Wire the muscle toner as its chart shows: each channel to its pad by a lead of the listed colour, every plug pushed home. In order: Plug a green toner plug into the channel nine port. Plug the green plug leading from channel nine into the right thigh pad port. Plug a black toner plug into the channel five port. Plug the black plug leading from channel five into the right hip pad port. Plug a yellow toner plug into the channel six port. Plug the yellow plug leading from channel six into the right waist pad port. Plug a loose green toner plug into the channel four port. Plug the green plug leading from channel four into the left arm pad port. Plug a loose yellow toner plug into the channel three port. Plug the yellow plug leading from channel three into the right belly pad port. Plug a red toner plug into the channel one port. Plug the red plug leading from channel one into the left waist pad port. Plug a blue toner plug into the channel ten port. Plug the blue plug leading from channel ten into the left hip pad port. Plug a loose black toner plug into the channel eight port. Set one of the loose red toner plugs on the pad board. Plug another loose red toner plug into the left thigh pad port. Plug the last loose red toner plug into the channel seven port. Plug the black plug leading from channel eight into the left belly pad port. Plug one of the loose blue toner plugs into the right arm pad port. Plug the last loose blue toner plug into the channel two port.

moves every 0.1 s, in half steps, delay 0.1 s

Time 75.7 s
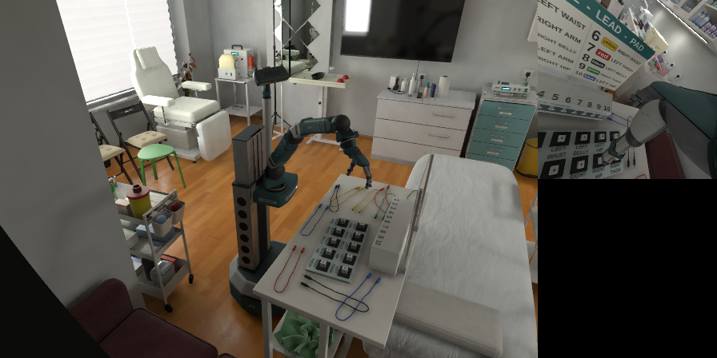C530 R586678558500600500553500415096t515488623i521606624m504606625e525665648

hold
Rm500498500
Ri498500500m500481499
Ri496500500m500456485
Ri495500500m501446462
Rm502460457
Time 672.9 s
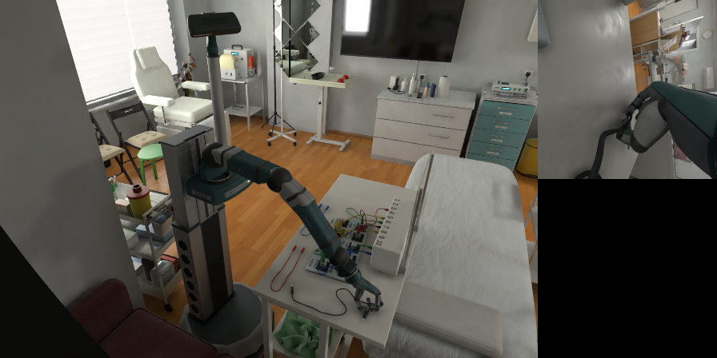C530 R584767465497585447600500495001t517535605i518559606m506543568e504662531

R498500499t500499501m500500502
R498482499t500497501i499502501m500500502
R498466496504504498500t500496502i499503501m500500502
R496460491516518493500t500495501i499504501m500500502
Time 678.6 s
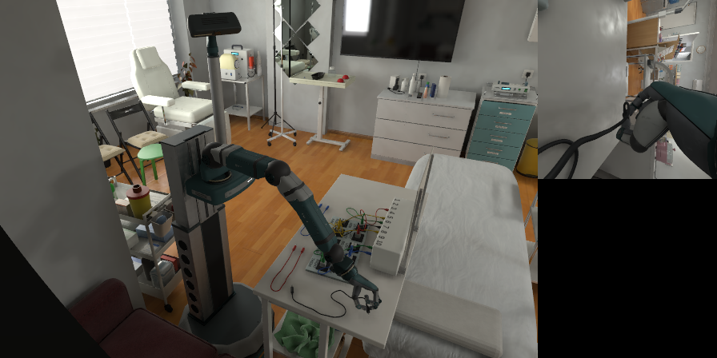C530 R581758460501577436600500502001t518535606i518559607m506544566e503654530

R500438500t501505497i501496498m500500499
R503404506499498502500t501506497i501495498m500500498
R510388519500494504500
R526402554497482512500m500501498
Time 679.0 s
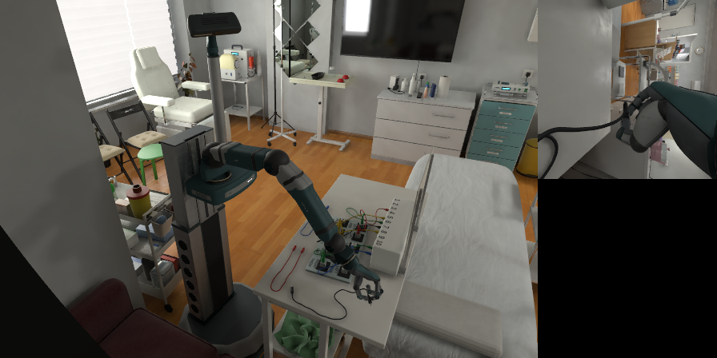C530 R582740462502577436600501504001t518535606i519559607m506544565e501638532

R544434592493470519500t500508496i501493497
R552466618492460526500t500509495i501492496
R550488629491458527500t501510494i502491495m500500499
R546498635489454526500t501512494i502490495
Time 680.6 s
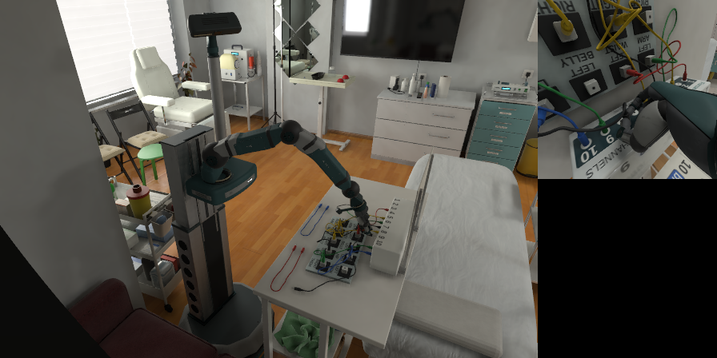C530 R604748548534567434533557575001t518535606i518558608m506545563e517633571

R502544501
R500524500t501510495i502492495
R500508500t500506497i501494497
hold
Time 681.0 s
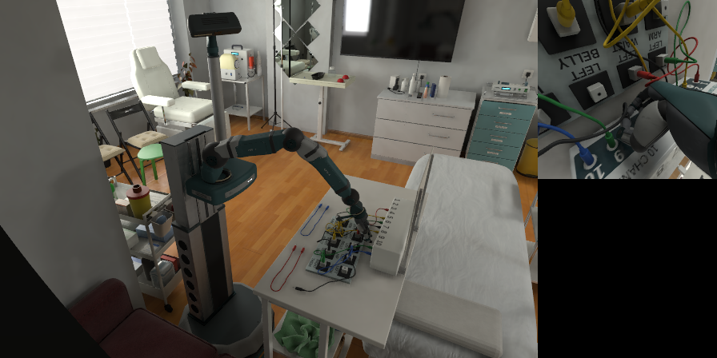C530 R604754548534567434533557575001t518535606i518558608m506545563e518638571

hold
R500500500
hold
hold
R505500496
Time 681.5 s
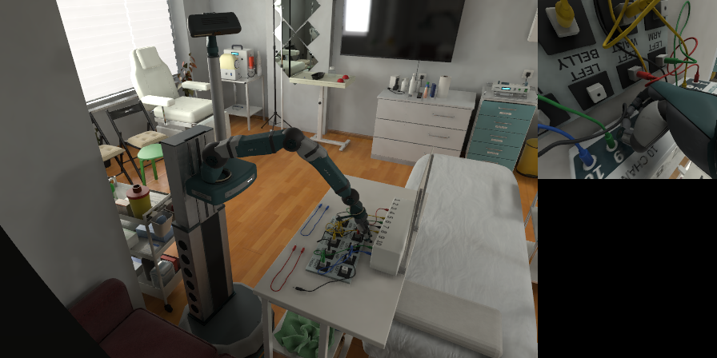C530 R604754549535567434534557575001t517535606i518558608m506545563e518638571

R508500493
R507500495
R505500496
R504500498
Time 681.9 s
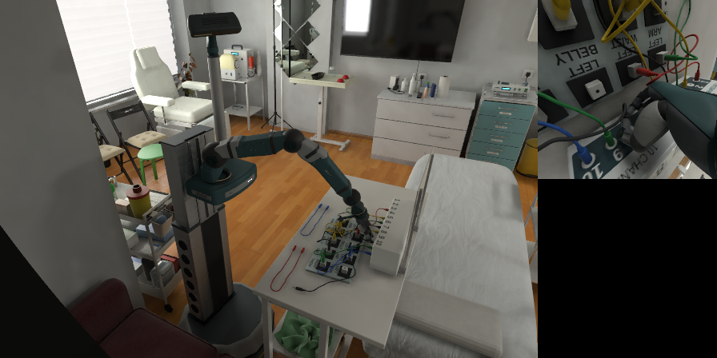C530 R606754548534567434534557575001t517535606i518558608m506545563e519639570

R505500496
R506498497500502500500
R506498497
R506500497500502500500
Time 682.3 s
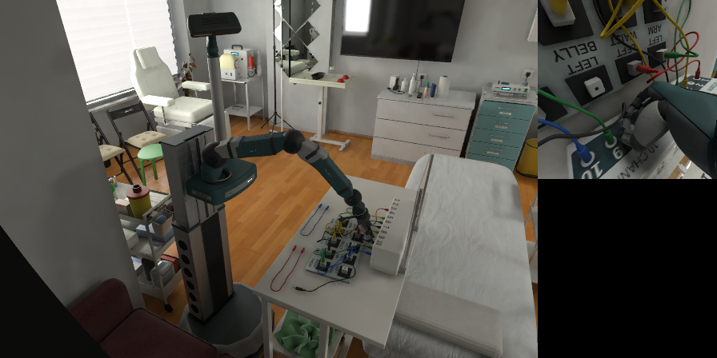C530 R607754547534567434534557575001t518535606i518558608m506545563e519640570

R506500497502502501500t501508496i501493496
Rt501509496i502492496
Rt501510495i502491495
Rt501512494i502490495
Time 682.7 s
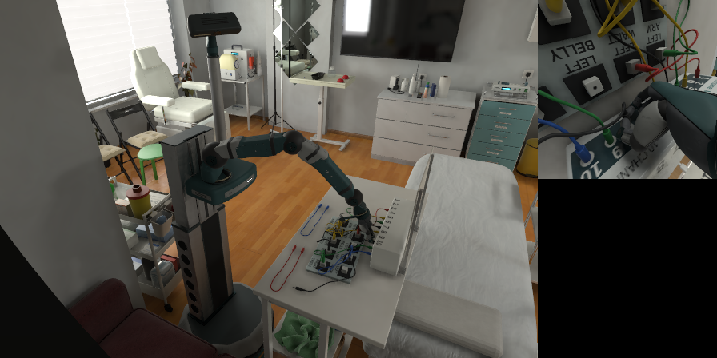C530 R607754547533567434534557575001t518535606i519558608m506545563e519641570

Rt501513493i502489494
R504500498i502488494
R509500496i501488493
R512500495500502500500
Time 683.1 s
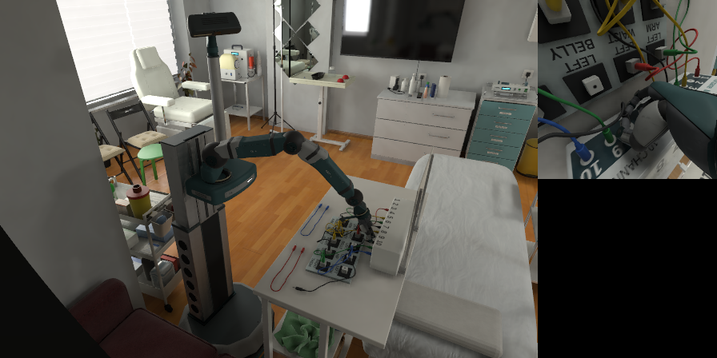C530 R607754547533568434535557575001t519536606i520558608m506545563e519642570

R512500495
hold
hold
hold
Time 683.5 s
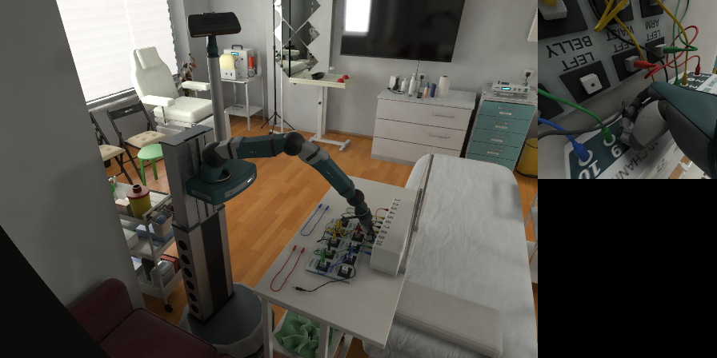C530 R608754547532568434535556575001t520536606i518558607m506545563e519643570

R508496493t500516491i503486492
R512494491t500519488i504483489
R516492488t500520488
R517492487
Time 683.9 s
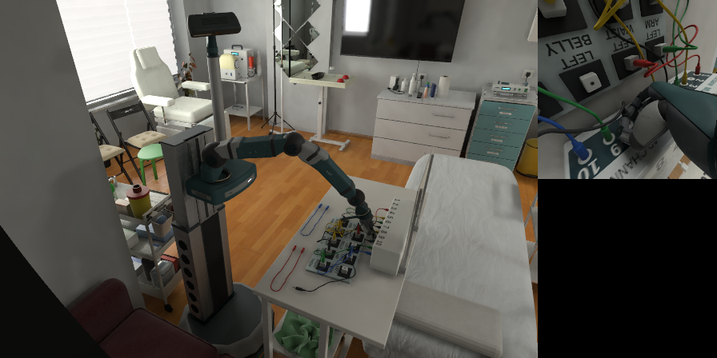C530 R609754546532568434535557575001t520536606i518559608m506545563e519643570

R517492487
hold
hold
hold
R502496497t498514491i503484491
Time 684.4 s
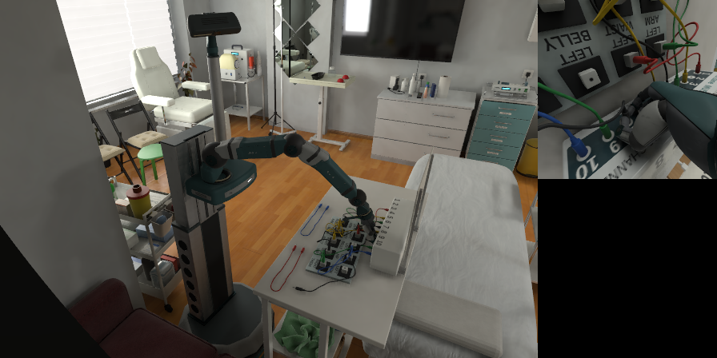C530 R610754545532568434534557575000t521537606i518559608m506545563e519644569

R496500500500500500500t497511493i502487493
R493500500t497508495i502489495
R492500502t497507496i502491495
R492500502t498505496i502492495
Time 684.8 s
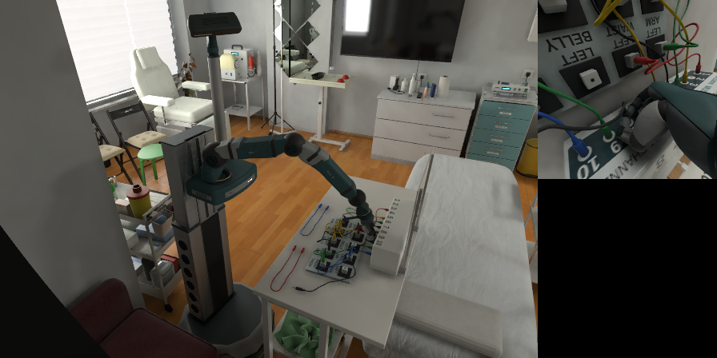C530 R609754545532568434534557575000t518537606i518560609m506545563e519643569

Rt499504497
R494498503t500504498i501493496
Rt500503498
Ri501494497
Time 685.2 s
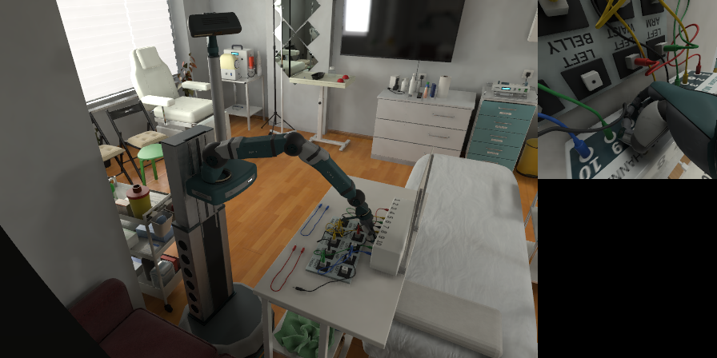C530 R609754546532568434535557575001t516536606i518559608m506545563e519642570

Rt501503498
Ri501495497
hold
Rt501502499i501496498
R497500501t500501500i500499500
R497500498t500499500i500501500
R496498500t500497500i500503500
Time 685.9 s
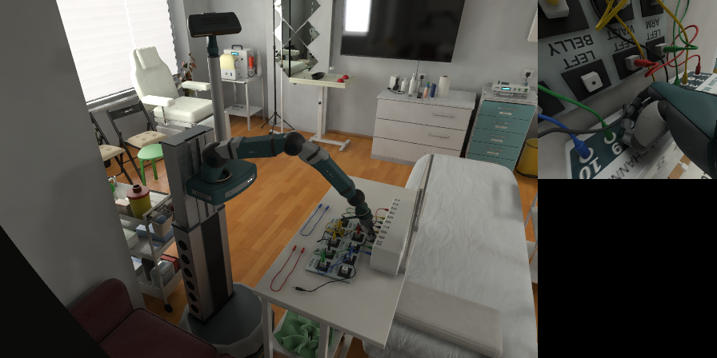C530 R608754546532568434534557575002t516536606i518560609m506545563e519642570

R495494504t500495500i500504499
R486480520500496500500
R477460533
R474428533500496500500m500499504
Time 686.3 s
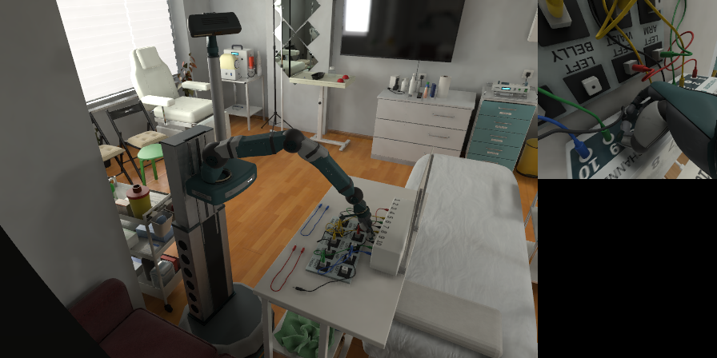C530 R605749550533568434533557575008t516531606i518564608m506545563e518636571

R472406521502500501500t501499500m500498507
R457412503511520502500m500498508
R439438486520542502500t501499500m500500506
R424466475527558502500m500501504
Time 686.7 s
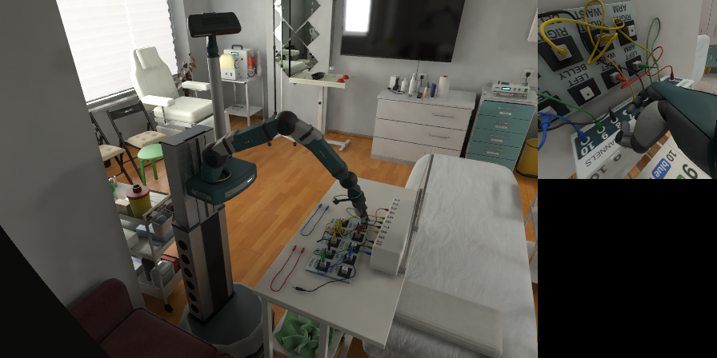C530 R596733551524572436544551574008t517530606i518564608m506543571e510618572

R417488473530566501500
R411498474531570499500m500500502
R412500477531570499500
R413500479529570498500
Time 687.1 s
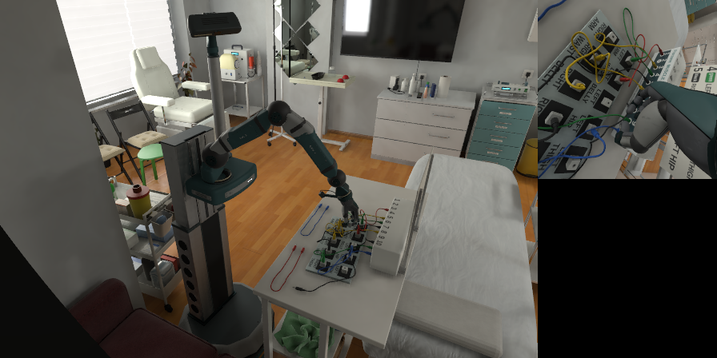C530 R576732547495585448577536553008t517530606i518564608m506544574e503608569

R412500481529570498500
R411500483529570498500
R411500486527570497500
R412500488527570497500
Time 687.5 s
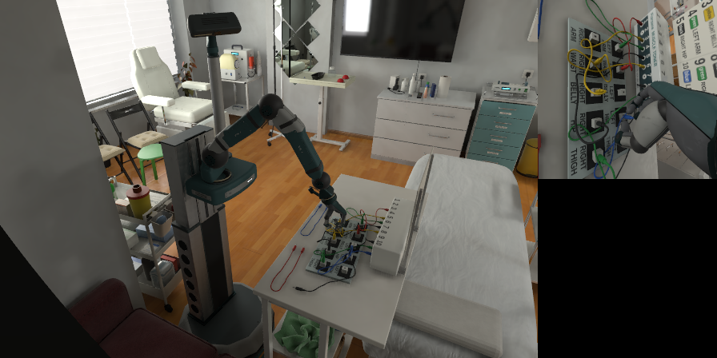C530 R557732545477594475595527513008t517530606i518564608m506543574e495601565

R413500491527570497500
R413500494525570496500
R412504496524570495500
R413514498523570492500
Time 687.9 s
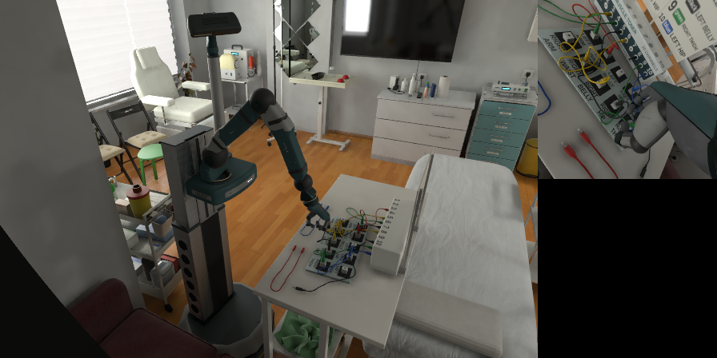C530 R538732545476597506591525468008t517530606i518564608m506543574e488595562

R418530501520566486500
R440566500508548474500
R463596500497528466500
R482602499490512466500
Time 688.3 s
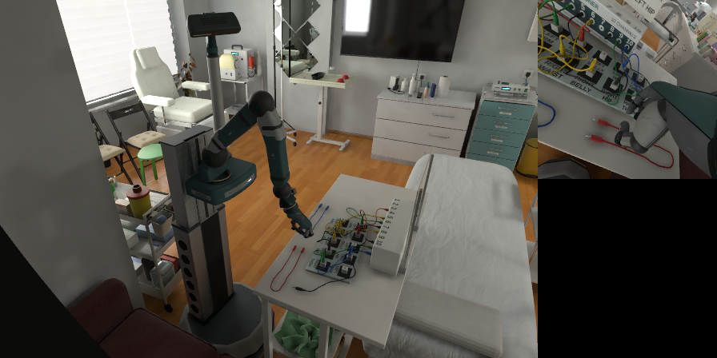C530 R526745546498598519578514438009t517530606i518564608m506543574e494603556

R494592499488504472500
R498572499493500484500
R498552499
R500528500
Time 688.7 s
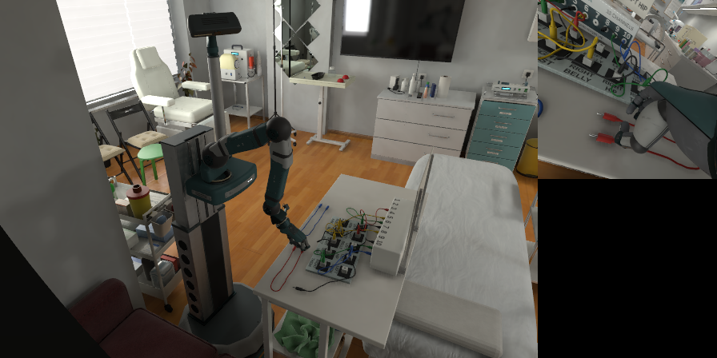C530 R525761546510598514577501436009t517530606i518564608m506543574e505622549

R500510500
hold
hold
hold
R515506511493484505500
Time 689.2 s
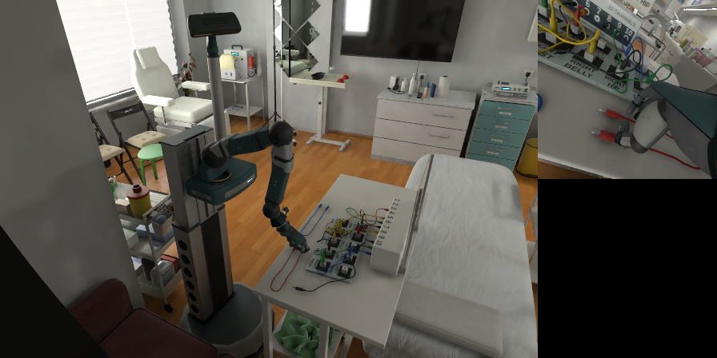C530 R525762546511598514577501437009t517530606i518564608m506543574e506623549

R527516518486470508500
R523528516489476507500
R513534510495488504500t500505500i500495500
R504524505
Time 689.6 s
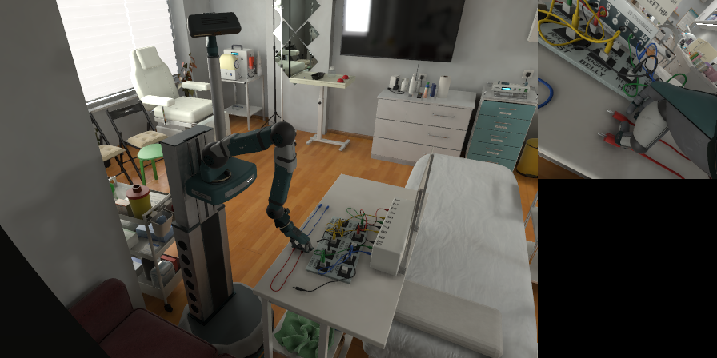C530 R530766549505600508586500449008t517530606i518564608m506543574e509626552

R499518502498498499500i500495500
Ri501494500
Rt501502501
Rt501502501i501494500
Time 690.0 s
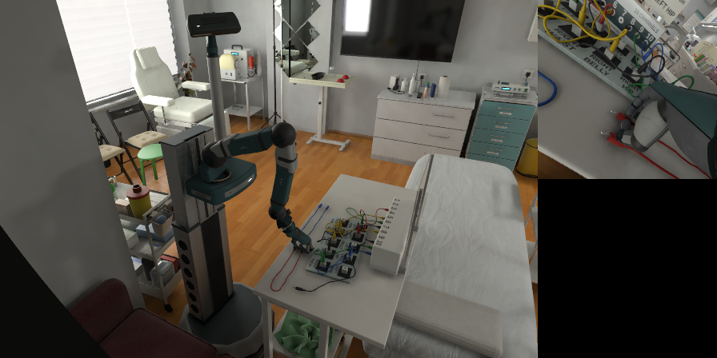C530 R530766549502600508587502451001t516534606i518557609m506543574e509626553

Rt501500500i500498498
Rt501502498i500496496m500500498
R499514502t502504498i501495496m500500497
R500498504m500500497
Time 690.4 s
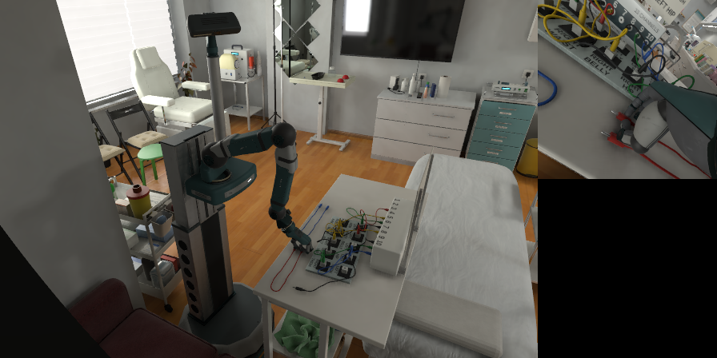C530 R530767549502600508587502451001t517535606i518557608m506544573e509626553

R502484508499498497500m500500497
R510488522499494497500t501504498m500500497
R514502531499490497500
R511516525499492497500t500503498i501497498m500500497
